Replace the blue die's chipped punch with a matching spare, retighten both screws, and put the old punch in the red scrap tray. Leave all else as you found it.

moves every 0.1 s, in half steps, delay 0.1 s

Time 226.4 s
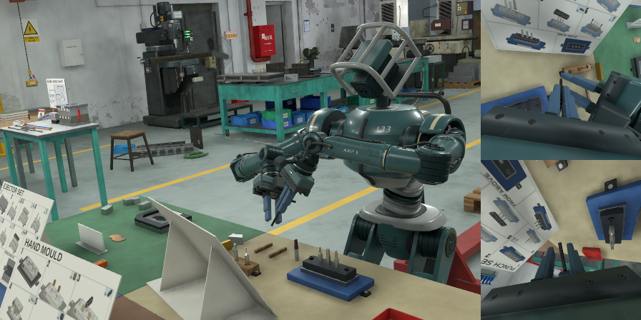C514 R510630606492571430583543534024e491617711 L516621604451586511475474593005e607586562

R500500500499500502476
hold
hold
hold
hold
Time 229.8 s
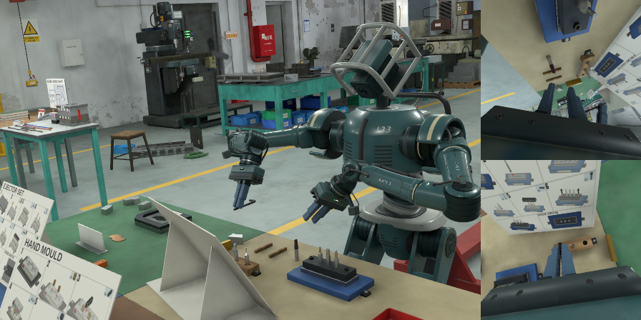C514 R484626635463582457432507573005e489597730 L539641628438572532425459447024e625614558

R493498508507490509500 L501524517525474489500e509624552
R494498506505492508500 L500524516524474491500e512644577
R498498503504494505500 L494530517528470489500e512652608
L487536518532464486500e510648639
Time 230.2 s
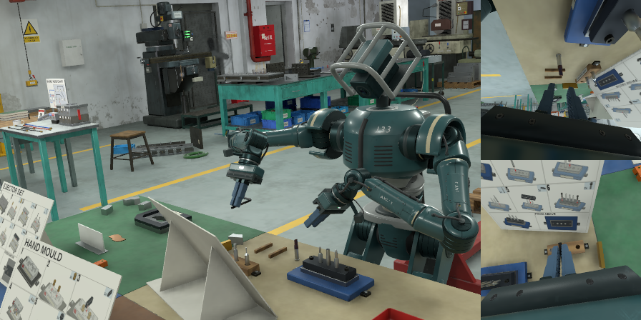C514 R483626636461582458427500568005e489596731 L538646632437570534436478426024e627643574

R500500500 L485538514533464485500e508620647
L487532511524470487500e503578619
L489520507515480490500e499542579
L493510503e499516537
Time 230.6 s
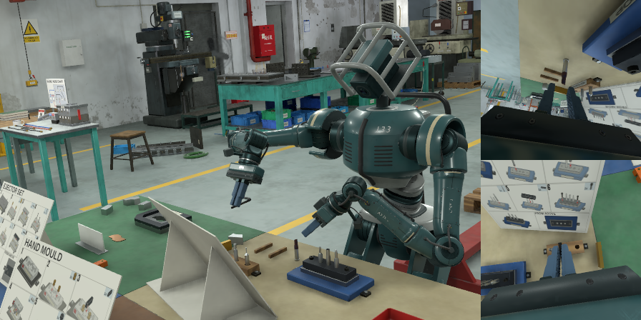C514 R483626636461582458427500568005e489596731 L536653634437570533452498413024e628659595

Le499504509
L500500500500500500500
hold
hold
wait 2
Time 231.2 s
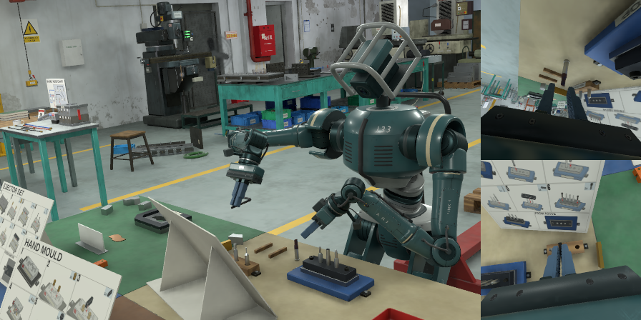C514 R483626636461582458427500568005e489596731 L535654634437570533453500411024e628661600

L495504501
L486512503e497508521
L478520505e494514541
L474524505e493516547
L474524508499500502500e492514549
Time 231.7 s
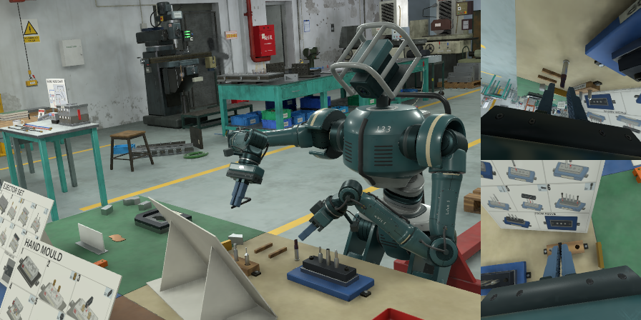C514 R483626636461582458427500568005e489596731 L532657635437570534453500412024e626663607

L477522507e493512547
L484516507e493508538
L492510505e496506526
L496504502e499504513
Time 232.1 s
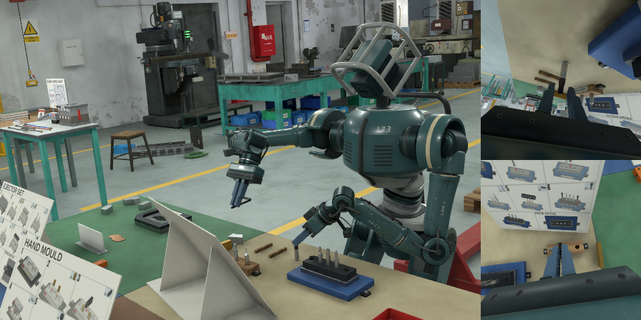C514 R483626636461582458427500568005e489596731 L528661636436570533453500412024e625665615

hold
hold
hold
L501500498500500500476
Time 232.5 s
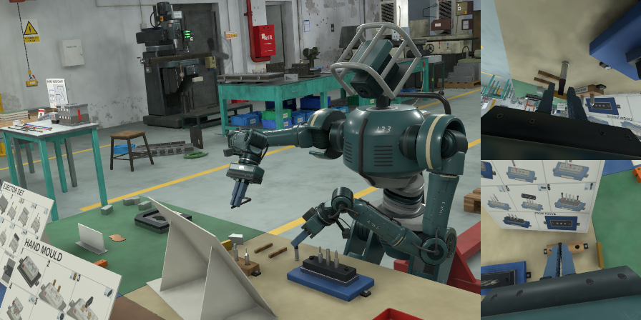C514 R483626636461582458427500568005e489596731 L528661636436569533453500412024e625666616

hold
L500500500
hold
hold
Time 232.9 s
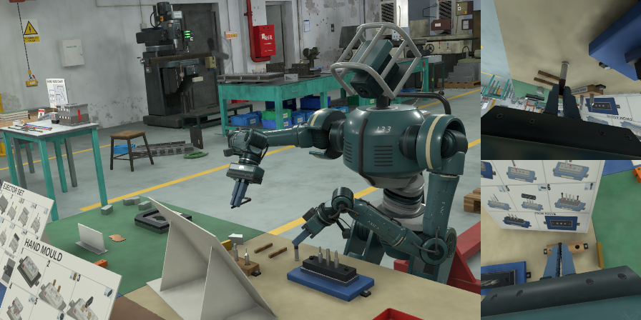C514 R483626636461582458427500568005e489596731 L528661636436569533453500412009e625666615

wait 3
L500492500e495500509
L500480500e487500518
L500456500499502502500e472496520
L500432500496504502500e454486507
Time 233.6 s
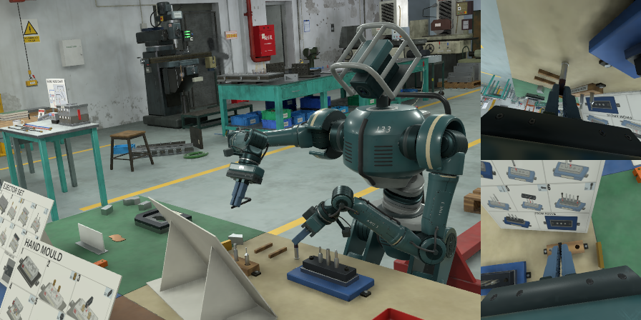C514 R483626636461582458427500568005e489596731 L528658636436569533453500412009e622665618

L498408499493506503500e436474490
L499394497491508504500e422464479
L501390494489510503500e417452460
L507394485488512500500e419440452
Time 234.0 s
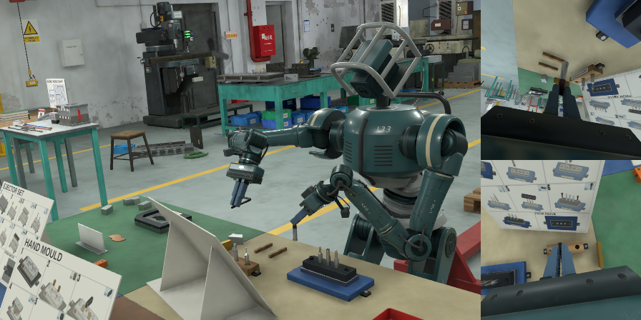C514 R483626636461582458427500568005e489596731 L528638636436570533449494414009e606658613

L515412463484512495500e432438450
L525436438480512490500e460434415
L534466413476512486500e498430371
L541488394475510480500e533428356
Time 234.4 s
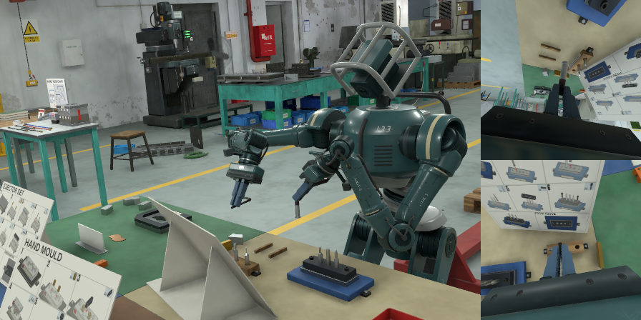C514 R483626636461582458427500568005e489596731 L531622629441575530442486420009e597647603

L547500386476510478500e554430371
L547504386475510480500e563432391
L546508388473510479500e568432406
L547508386474510477500e576420413
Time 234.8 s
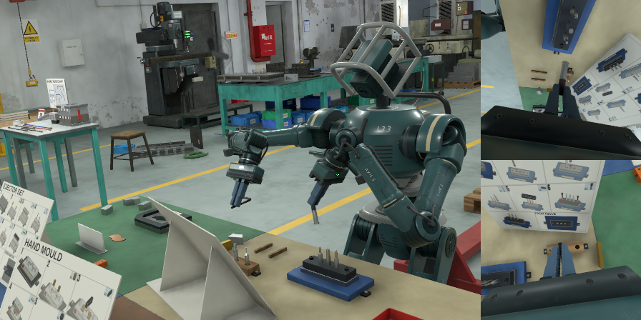C514 R483626636461582458427500568005e489596731 L541621605455587518433481428009e607632575

L548506384474510477500e586406419
L548504384473508479500e587402433
L547504386473508479500e581404451
L546504385473510479500e574406465
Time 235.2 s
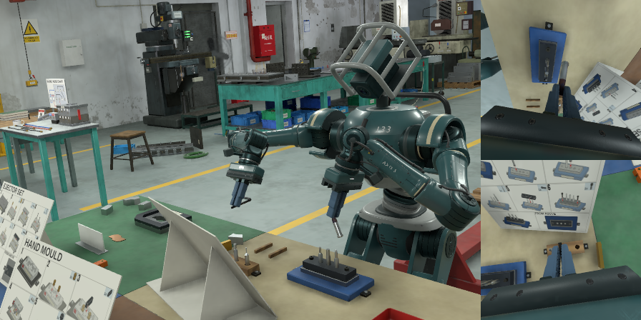C514 R483626636461582458427500568005e489596731 L552622578473596500424479439009e629608556

L547502383475510480500e564412478
Re501496503 L548502384475510480500e552430487
L548500384473510479500e535460496
L547500386473510479500e529480499
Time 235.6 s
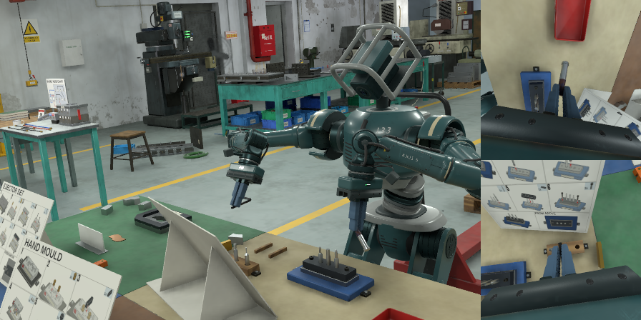C514 R483626636461582458427500568005e489596731 L562623553487598483416480449009e640594553

L546506388473510479500
L543514393471510478500
L537530410476510478500
L528546430479510480500
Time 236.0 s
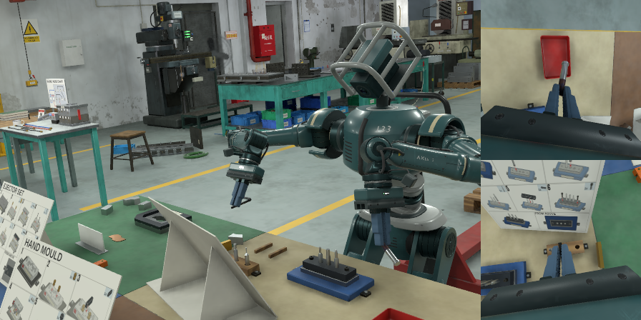C514 R483626636461582458427500568005e489596731 L572625530501594465410485458009e645593553

L519564457483510483500
L508576479486510485500
L504582493491510488500e499526502
L501582498493508489500e495520501
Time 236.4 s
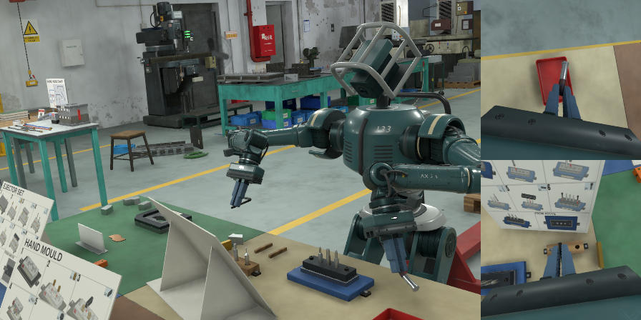C514 R483626636461582458427500568005e489596731 L576639521510589455406493466009e645598553

L502578501493508489500
L500572500495508490500
L500554500495506492500
L500536500
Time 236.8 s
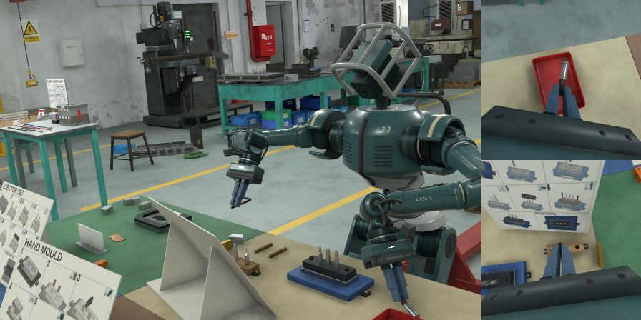C514 R483626636461582458427500568005e489596731 L576655521514586450404499472009e643603553

L500516500
hold
L502500501
hold
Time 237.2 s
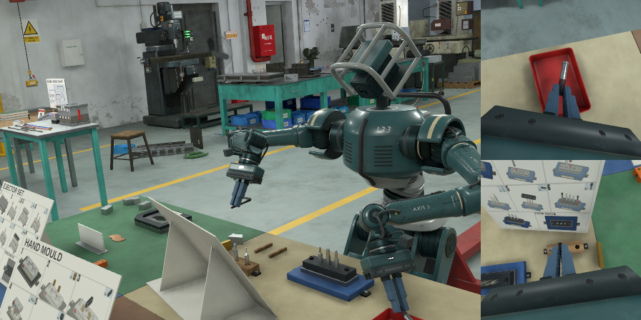C514 R483626636461582458427500568005e489596731 L576659521514585449404500472009e643604554

hold
L500498500498500499500
hold
hold
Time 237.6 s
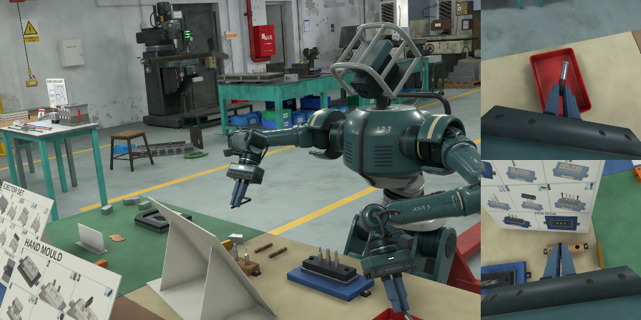C514 R483626636461582458427500568005e489596731 L576659521515585449404500472009e643604554

L500506500
L498516499
L498526499
L500534500
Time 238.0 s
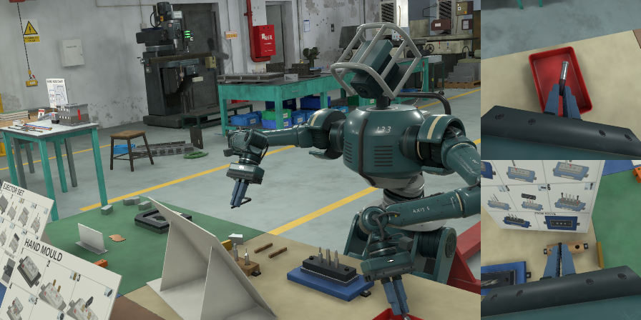C514 R483626636461582458427500568005e489596731 L576662521515585449404500472009e642605554

L499534502500502500500
L499530502
L500524500
L500518500
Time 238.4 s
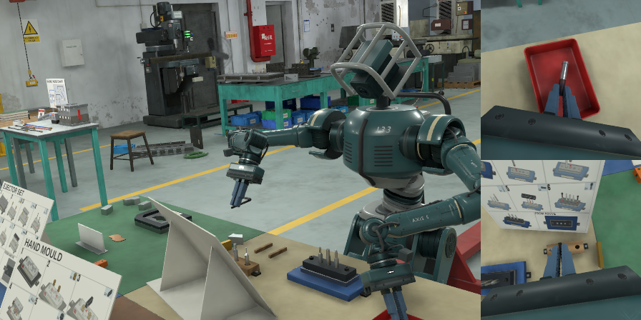C514 R483626636461582458427500568005e489596731 L576668521514585449404500473009e642608554

L500512500
L500508500
hold
hold
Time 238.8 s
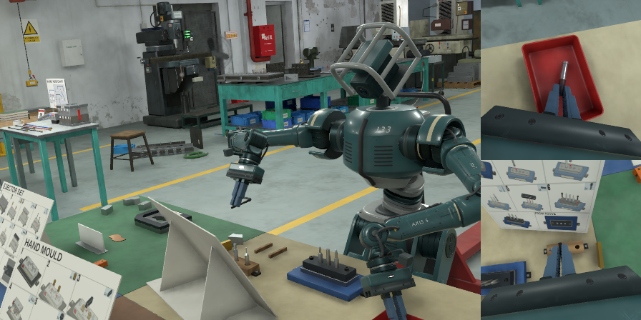C514 R483626636461582458427500568005e489596731 L576670521514584448404500473009e641609555

L500502500503500499513
hold
hold
hold
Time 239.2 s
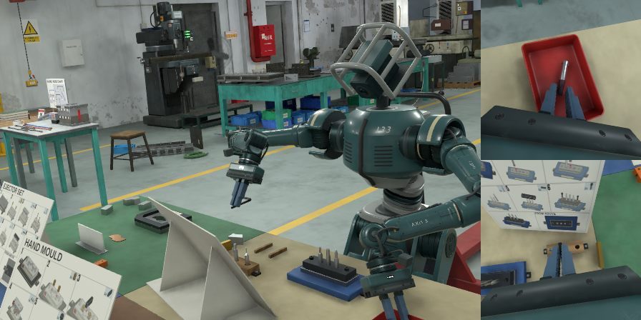C514 R483626636461582458427500568005e489596731 L576670521515585449404501473022e641609555

L500500500
hold
hold
R485508505 L500486500
R467516508 L500470500
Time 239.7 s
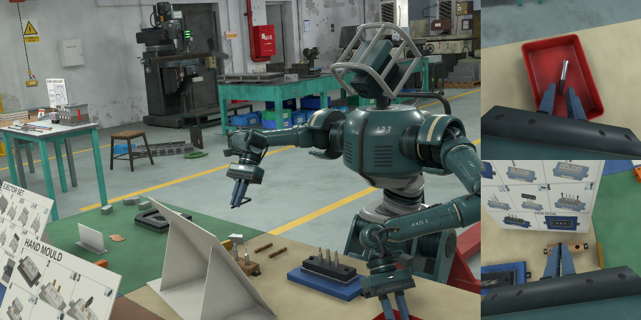C514 R482626637461582458427500568005e489596732 L576670521515585449404500473022e641609555

R441526516 L501446503e508474495
R424536522 L505428508e513466494
R412544526 L510412515e517464494
R405546527499500502500 L515406525500500500507e519464495
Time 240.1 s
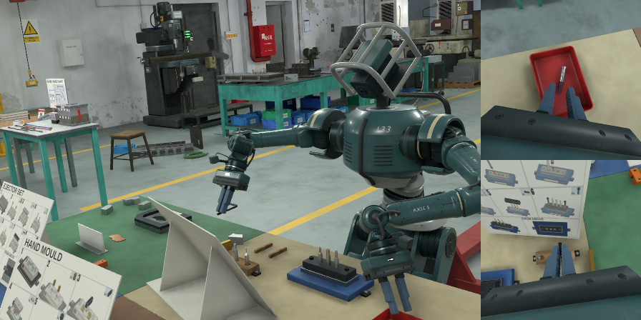C514 R466633641462582458427500568005e491598738 L577655522514585449404500473022e644602553

R402544527 L522404534
R404546528 L527404540500498500513
R405546527 L528408543
R404546524 L526414539501500498512e517460499
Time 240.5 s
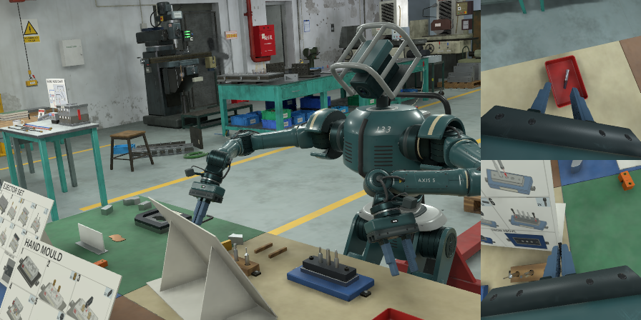C514 R445643646461582458427500568005e492600740 L582634531514585449404500473039e649595553

R409548520 L519434530e511454502
R416550512 L512458519e506460501
R427554498 L507480509500498500500
R438554484
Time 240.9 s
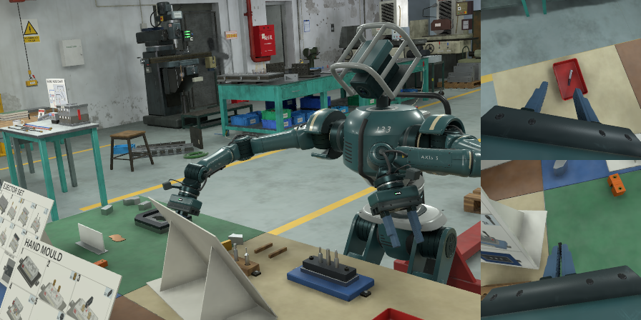C514 R429653649462582458427501568005e491603736 L585624535514585449404500473050e651589553

R452554471 L500502500
R462554466
R470550468
R479546473
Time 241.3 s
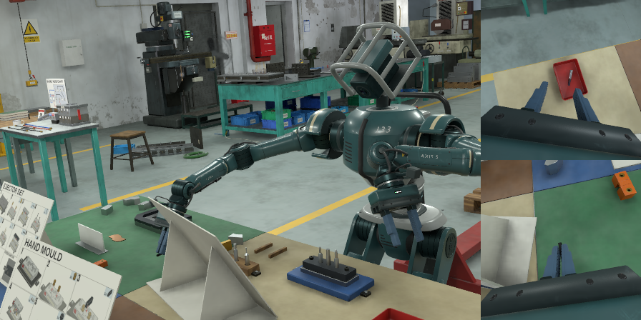C514 R418666643462582458427501568005e490610721 L585624535514585449404500473050e651588553

R488536481
R495526490
R498516496
R501510498
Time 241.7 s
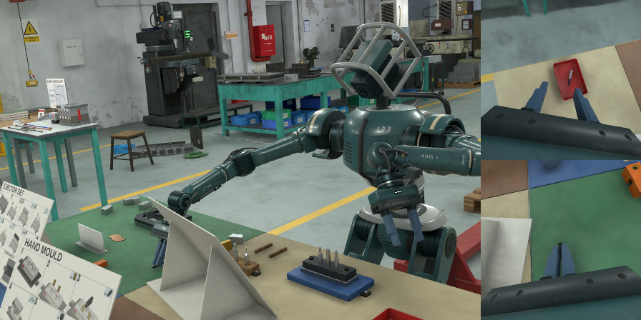C514 R416672640461582458427501568005e490613715 L585624535514585449404500473050e651588553

R500506500
hold
hold
hold
R501498498502500501517
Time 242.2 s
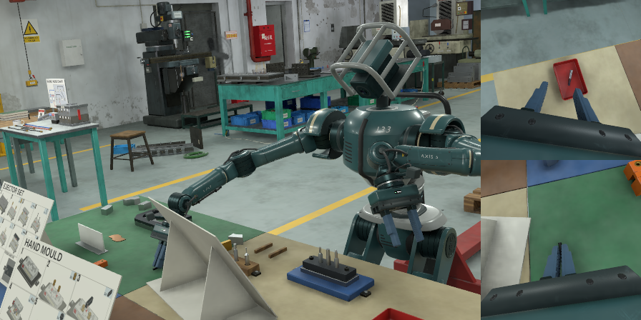C514 R416673640461582458427501568005e490613715 L585624535514585449404500473050e651588553

hold
hold
hold
hold
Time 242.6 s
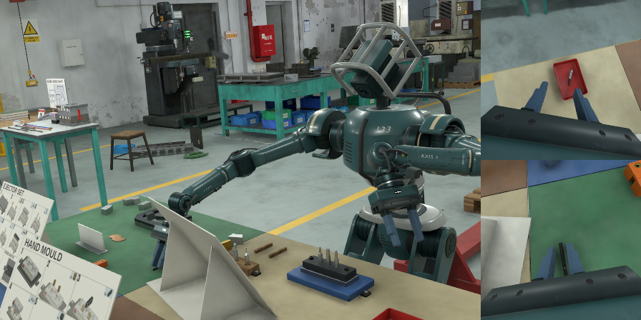C514 R416673640461582458427500568022e490613715 L585624535514585449404500473050e651588553

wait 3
R504490505
R508478510
R516460516
R523444521
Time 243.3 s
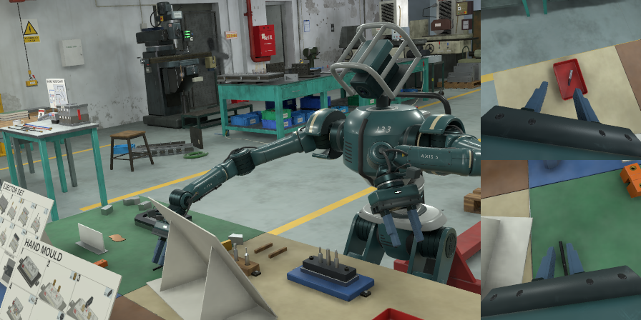C514 R417669642461582458427500568022e490612717 L585624535514585449404500473050e651588553

R528428524498500499500
R535420523498500499505
R544414524
R550408525500500500511e506456555
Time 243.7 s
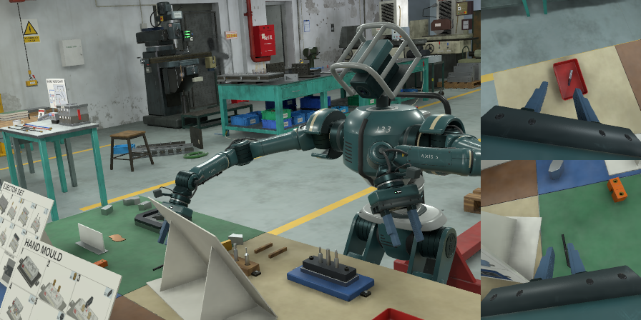C514 R426651648461582458427500568027e490604732 L585624535514585449404500473050e651588553

R551410524
R548418522501500498514
R535438516
R523456509
